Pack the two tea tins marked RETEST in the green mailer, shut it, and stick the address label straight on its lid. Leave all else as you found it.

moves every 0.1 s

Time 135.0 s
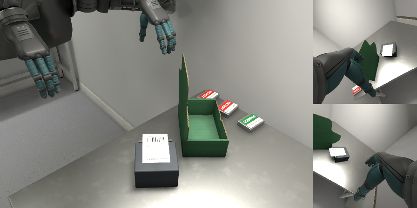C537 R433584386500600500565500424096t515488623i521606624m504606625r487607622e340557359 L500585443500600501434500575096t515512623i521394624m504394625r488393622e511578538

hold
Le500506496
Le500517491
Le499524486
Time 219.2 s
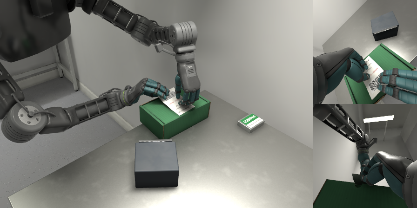C537 R510632443597514480509404474000t515539623i519549625m504549625r488547622e406622392 L523633434484596525458471586014t515468624i521439625m504439626r488439622e490606523

L498504500
L499505500
L500506499
L500506499
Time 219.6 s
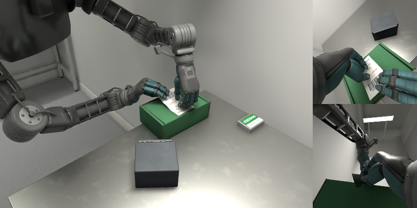C537 R510632443597514479508404474000t515539623i519549625m504549625r488547622e406623392 L522634434484596525458471586014t515468624i521439625m504439626r488439622e489607523

L499506499
L498507500
Lt500499500
Li500497501m500497501
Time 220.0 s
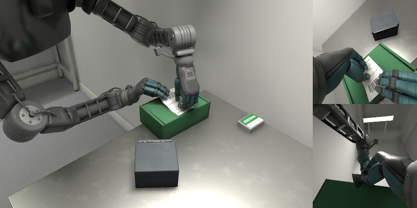C537 R510632443597514479508404474000t515539623i519549625m504549625r488547622e406623392 L523635433485596525458471586012t515468625i521442624m504441625r488439622e489608523

hold
Li500496502m501496501
Rt501512496i500491496m501497498
R500499501t500504499i500497499m500499500 Li500495502
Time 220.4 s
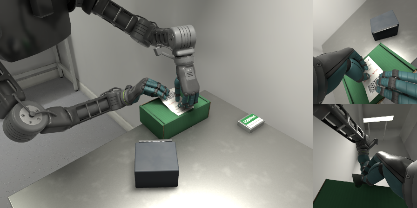C537 R510632443597514479508404474000t515539623i519549625m504549625r488547622e406623392 L523635433485596524458471586011t515467625i521442625m505440625r488439622e489608523

R500498501t500499500i500501500m500501500r500501500 Li500494502m500496502
R500497501t500497500i500503500m500503500r500504500
R499496501t501500500i500500499m500501500r500501500 Li500493502
R498497501t501498500i500502500m500502500r500502500
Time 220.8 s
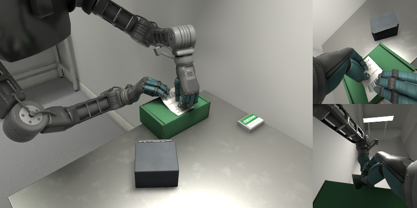C537 R510631443597514479508404474000t514536624i519551625m504551625r488550622e407623392 L523635433485596524458471586011t515467624i521442625m505440625r488439622e489608523

R497497503t501494500i500508500m500508500r500508500 Li501492501m499496501
R494498507t501489500i500513501m500513500r500512500
R491500512t502493500i501508501m500509500r500508500e502501503 Li501491502m499496502
R488501516t503495499i501507500m500507500r500509500
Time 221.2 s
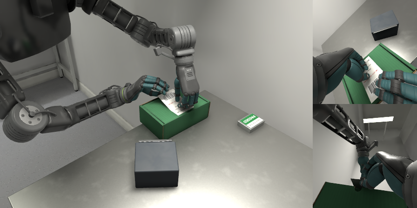C537 R509630445597514478508404474023t512524624i520562625m504562625r488559621e407623393 L522635433485596525458471586011t515467624i521442624m504440624r488439622e489608523

R488501517t505497499i501503500 Li501490503
R490501513 Lm500494503
Rt506498500 Li501489503
hold
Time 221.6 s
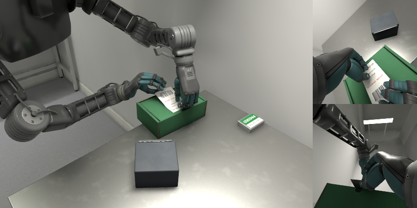C537 R506630448597514479508404474027t514523623i521565625m504565625r488565621e407624394 L523635433485596524458471586011t515467624i521441625m504440625r488439622e489608523

Rt504500500 Li500489502m500494502
R498501501t503502500 Li500489502
hold
Rt501503501
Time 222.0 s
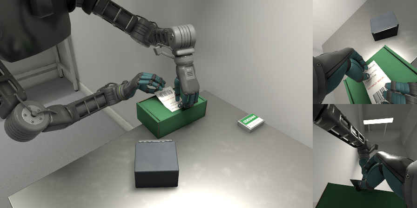C537 R506630449597514479508404474028t517522624i521565625m504565625r488566621e407624394 L522635433485596524458472586013t515467624i521440625m504439625r488439622e489608523

Li501489502
Rt500503500
Rt500502500
R500499500t499502500 L498504502
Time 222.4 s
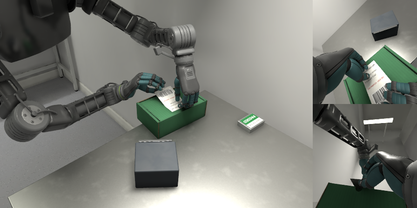C537 R506630449597514479508404474025t517525624i521565625m504565625r488566621e407624394 L523635433485596524458472586013t515467624i521439625m504439625r488439622e489608523

R500497498 L498498502i500490503
R502496497 L497494504e503495503
R503497495t499500500 L494494506500501500500m500500501
R503498495t498500500 L493495509500502500500i501500500m500504499
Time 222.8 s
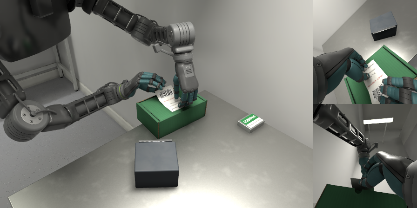C537 R506629448597514479508404474024t516526625i521565625m504565625r488566621e407623393 L521633435485596525458471586020t515467624i521430628m504435627r488439622e490607524

L492497511500502500500i500507498m500504498
Rt498499500 L493498509500502500500i500509498
R500500500 L496499505m500501499
hold
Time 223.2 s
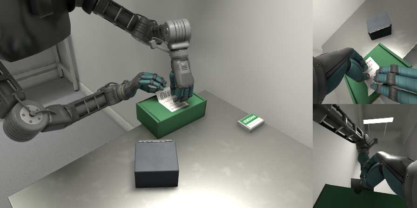C537 R507629447597514479508404474025t515525625i521565625m504565625r488566621e407623393 L518632439486596525461471587014t515467624i521438626m504439625r488439622e490608528

L500500500
hold
Rt499499500 L505500499t500504500i500496500m500496500r500496500
L516500498
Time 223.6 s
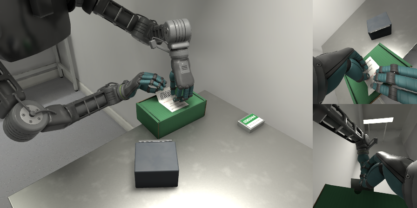C537 R507629447597514479508404474025t515525625i521565625m504565625r488566621e407623393 L519632439486596525461471587013t515467624i521439626m504439625r488439622e490608528

L525499497t500507500i500493500m500493500r500493500
L529499497500499500500
L528499496t500507500i500493500m500493500r500493500
L527500497
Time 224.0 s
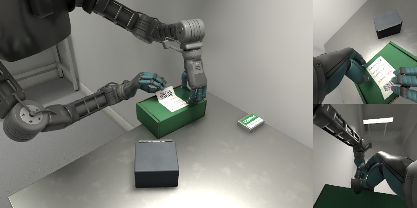C537 R507629447597514479508404474025t515524625i521565625m504565625r488566621e407623393 L529632438485596525460471587028t515474624i521431626m504431625r488431622e491603524

Rt500499500 L524503497t500505500m500496500r500496500
L517510498
R501501499502500501500 L509514498
R502502498506500504500 L504517499
